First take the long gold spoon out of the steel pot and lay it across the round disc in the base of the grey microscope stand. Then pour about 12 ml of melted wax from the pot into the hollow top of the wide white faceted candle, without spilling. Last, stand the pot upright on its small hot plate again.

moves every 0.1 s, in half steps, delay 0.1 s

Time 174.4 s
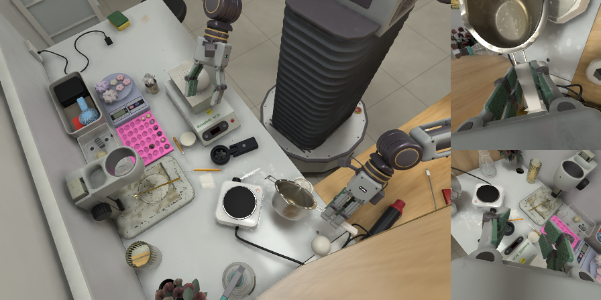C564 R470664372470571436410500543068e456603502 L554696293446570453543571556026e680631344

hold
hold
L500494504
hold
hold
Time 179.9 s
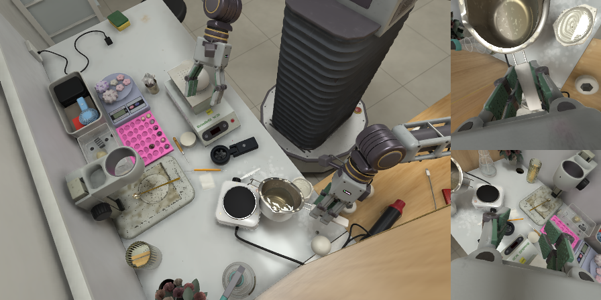C564 R470664372470571436410500543068e456603502 L544689296464587465533546582026e660650339

L468480528519472499500
L468480528519472499500
L466480529519472499500
L467484530519474499500
L463488532519474499500e427526501
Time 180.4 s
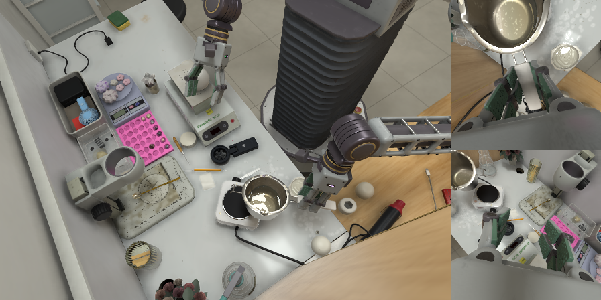C564 R470664372470571436410500543068e456603502 L536685302475593473511530595026e644656337

L460492533519472499500
L457496537519472499500
L455498538519474499500
L454498540519474499500
L455498538519474499500
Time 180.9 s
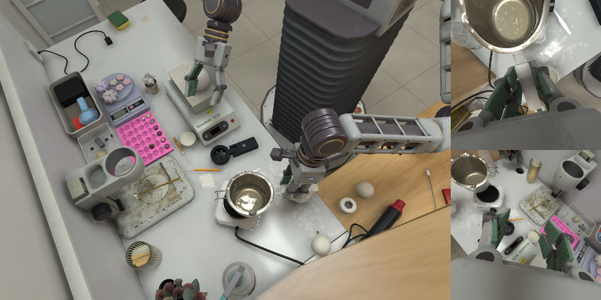C564 R470664372470571436410500543068e456603502 L525685310483597485488513598026e626661338

L458502536517476500500
L466510529513480501500
L476518520509486501500
L487522512507492501500
L496524506503496501500
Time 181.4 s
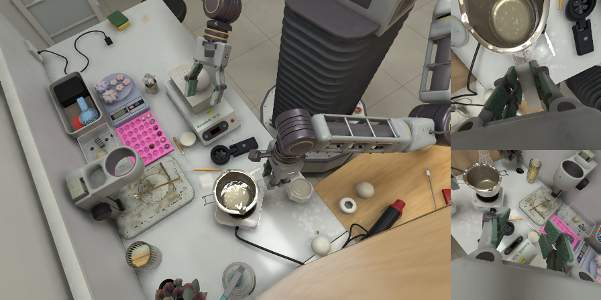C564 R470664372470571436410500543068e456603502 L515688317487599495470501596026e616664340

L501520502
L501514502
L501504502
L501500504
hold
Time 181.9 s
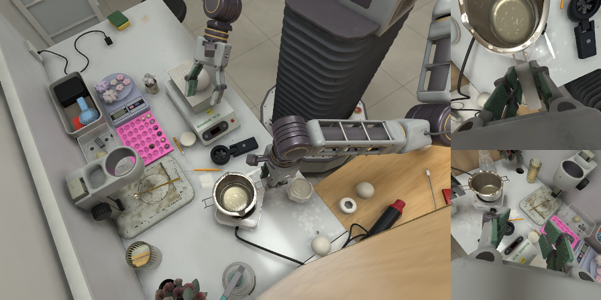C564 R470664372470571436410500543068e456603502 L515693318487599496469500595026e617665341

hold
hold
hold
hold
L501498502500500500521
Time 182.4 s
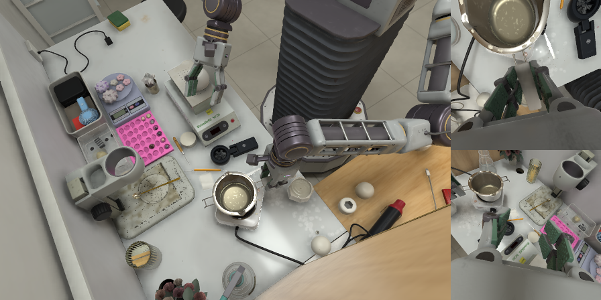C564 R470664372470571436410500543068e456603502 L515693318487599495469500595026e617665341

hold
hold
hold
L503496501
hold
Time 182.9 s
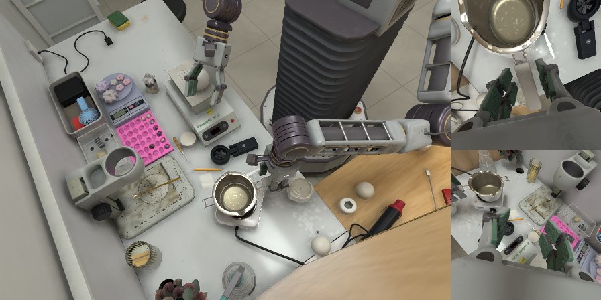C564 R470664372470571436410500543068e456603502 L515693318487599495469500595047e617665341

hold
hold
hold
hold
L503498501
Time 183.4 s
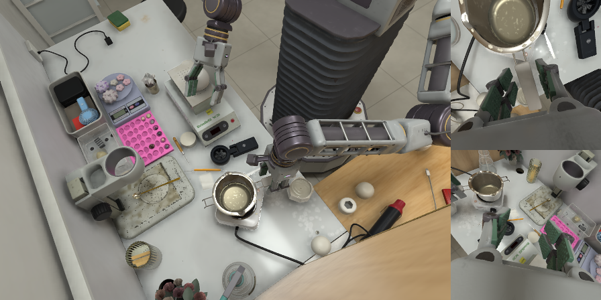C564 R470664372470571436410500543068e456603502 L515693318487599496469500595047e617665341

hold
hold
hold
L499490503500500500460
L499482503500500500503
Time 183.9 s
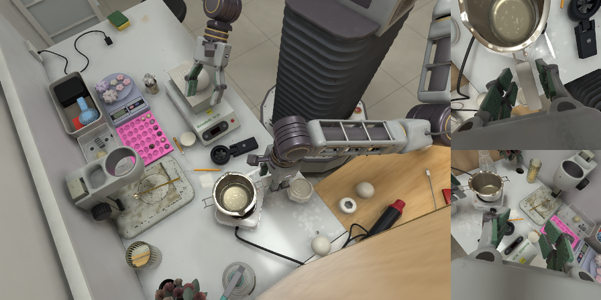C564 R470664372470571436410500543068e456603502 L515693318487599496469500595047e617665341

L501466504
L504450505499500503500
L513432510497500508500e516472481
L524422516496500512500
L533418523494500517500
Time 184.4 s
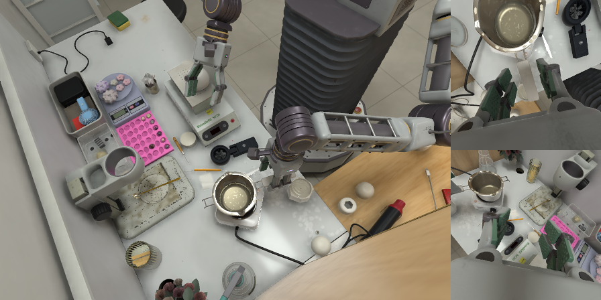C564 R470664372470571436410500543068e456603502 L517682319483598494469501595050e620660338

L532422526495498519500
L525444520496500517500
L513468512
L507488506501500502500
L501494504
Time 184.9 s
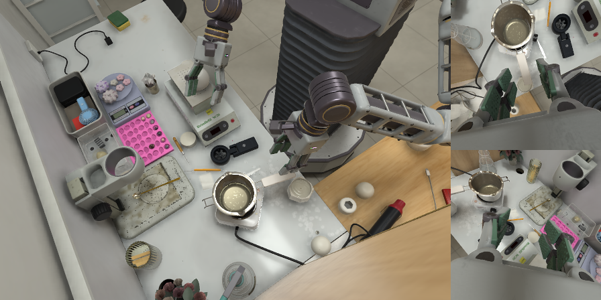C564 R470664372470571436410500543067e456603502 L523668323471595490469500595050e628659336

L501498502500500500500
hold
R501496504
L501496504
hold
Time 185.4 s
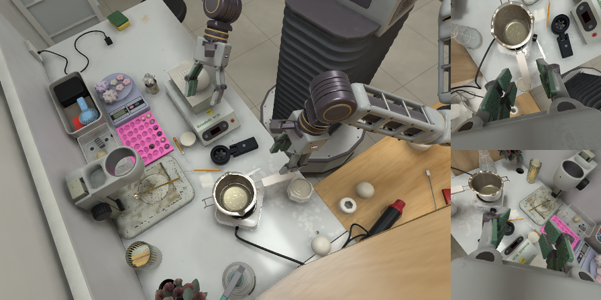C564 R470664372470571436410500543068e456603502 L523668323471595491469500595050e629659336

hold
hold
hold
hold
hold
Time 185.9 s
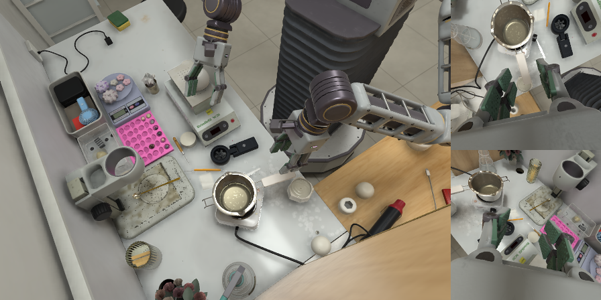C564 R470664372470571436410500543067e456603502 L523668324471595491469500595050e628659336

hold
hold
hold
hold
hold
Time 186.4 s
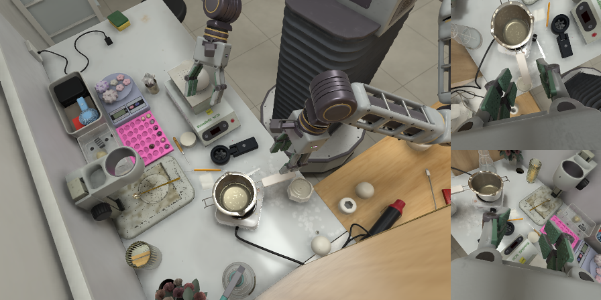C564 R470664372470571436410500543067e456603502 L523668324471595491469500595050e628659336

done
